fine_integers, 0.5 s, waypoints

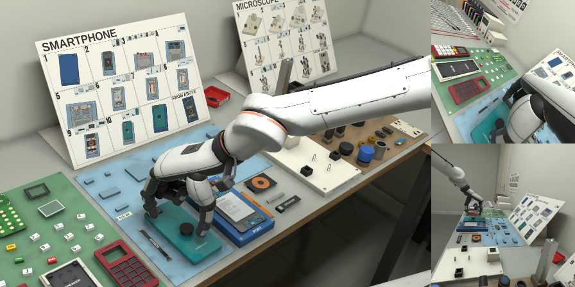R 362 508 61, -1 -1 -100, 71 70 -2, 54, tips 21 14 177, 21 118 178, 9 62 105, -14 57 94, -30 56 85. Base. Camera -299 764 740, 74 -36 -57, -36 -93 11
36162,50750,6111,-12094,-28887,225,5415,2140,1444,17668,2142,11776,17802,912,6202,10497,-1383,5720,9389,-3038,5576,8468,0,0,0

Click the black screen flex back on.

36526,54763,3742,-16954,-26427,17,5387,2138,1471,17596,2144,11769,17803,931,6201,10534,-1385,5719,9397,-2958,5579,8437,-5,5,0
